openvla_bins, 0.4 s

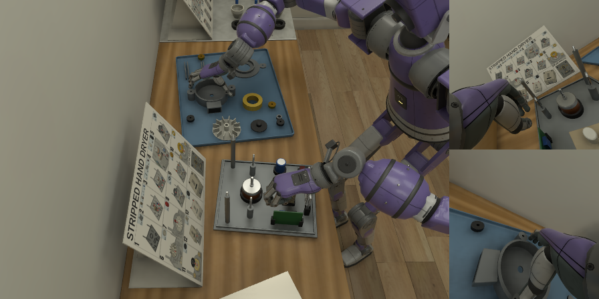R -50 -212 1457, 1 63 78, -94 -25 22, 96, tips 15 -31 111, 21 125 111, 4 126 112, -12 125 109. L 138 133 1041, -24 63 74, 96 7 26, 12, tips 15 -33 124, 23 -60 125, 6 -60 126, -10 -40 66. Base. Camera 1027, -1 -63 -78

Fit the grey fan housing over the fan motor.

128 130 131 128 128 128 255 128 131 129 128 125 131 128 126 130 128 123 131 128 128 128 128 128 128 31 128 128 128 128 128 128 128 128 128 128 128 128 128 128 128
